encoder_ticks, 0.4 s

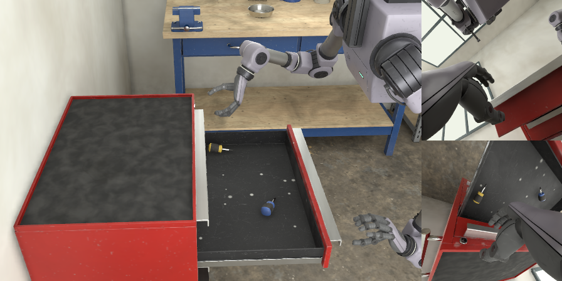R joints -2 36 120 -136 75 34, 470 -256 219, 94 1 -35, -32 43 -84, 58, tips 15 11 124, 24 83 126, 5 83 125, -14 84 122, -36 84 109. L joints -41 -3 53 -3 109 -2, 76 241 57, 99 0 -11, -11 0 -99, 70, tips 15 -4 124, 24 -90 126, 5 -90 125, -15 -89 122, -37 -89 109. Torso joints 499. Base. Camera 542 1179 1039, -3 -82 -57, -100 4 0
2025,2455,3416,499,2898,2437,58,15,11,124,24,83,126,5,83,125,-14,84,122,-36,84,109,1580,2015,2650,2012,3289,2026,70,15,-4,124,24,-90,126,5,-90,125,-15,-89,122,-37,-89,109,499,0,0,2048

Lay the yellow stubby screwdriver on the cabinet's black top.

1993,2449,3406,507,2856,2622,58,15,10,124,24,83,126,5,83,125,-14,84,122,-36,84,110,1580,2015,2649,2012,3289,2026,71,15,-4,125,24,-90,126,5,-90,125,-14,-89,122,-37,-89,108,499,0,0,2048
